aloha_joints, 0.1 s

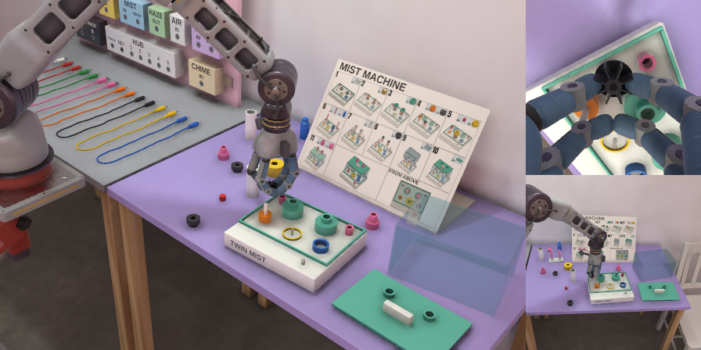R joints 55 39 94 0 47 -33, 639 -494 866, -1 0 -100, 93 -38 -1, 18, tips 19 -16 146, 18 18 146, -18 6 142, -18 -7 142. Torso joints 363. Base. Camera -266 -1258 1634, 64 56 -53, 67 -74 3
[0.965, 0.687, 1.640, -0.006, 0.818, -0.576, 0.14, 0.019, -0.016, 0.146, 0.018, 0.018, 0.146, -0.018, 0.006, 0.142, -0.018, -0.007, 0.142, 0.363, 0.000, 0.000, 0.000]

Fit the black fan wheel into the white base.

[0.982, 0.728, 1.545, -0.007, 0.871, -0.967, 0.03, 0.019, -0.005, 0.142, 0.018, 0.001, 0.140, -0.018, 0.003, 0.140, -0.018, -0.003, 0.140, 0.363, 0.000, 0.000, 0.000]
